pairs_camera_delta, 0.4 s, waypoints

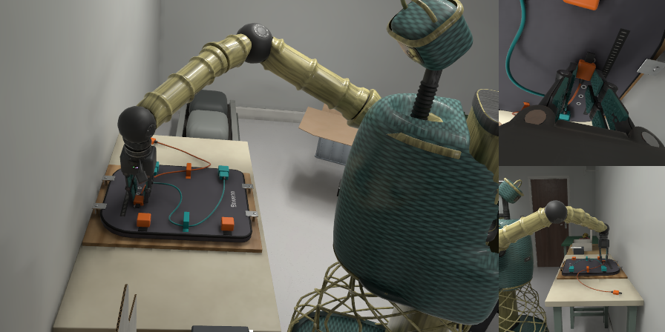R -290 67 1283, -12 71 70, -99 -11 -6, 25. Camera 781, 12 -87 -49

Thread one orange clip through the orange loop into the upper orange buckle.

position x=+10 y=+6 z=-15 rotation rx=-6.7 ry=-3.8 rz=-2.8 grip=-15
